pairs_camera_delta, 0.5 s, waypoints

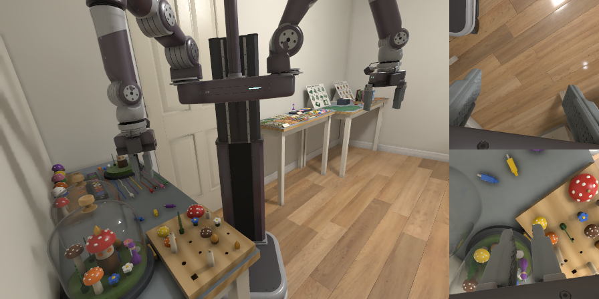R -228 71 574, 9 94 32, 97 -16 19, 21. L 591 -163 757, 8 94 32, 99 -5 -10, 94. Base. Camera 1199, -8 -94 -32

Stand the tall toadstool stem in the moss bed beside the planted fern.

R: position x=+73 y=+60 z=-82 rotation rx=+0.5 ry=+2.3 rz=+1.7 | L: position x=+1 y=+2 z=+1 rotation rx=-0.1 ry=+0.0 rz=-0.1
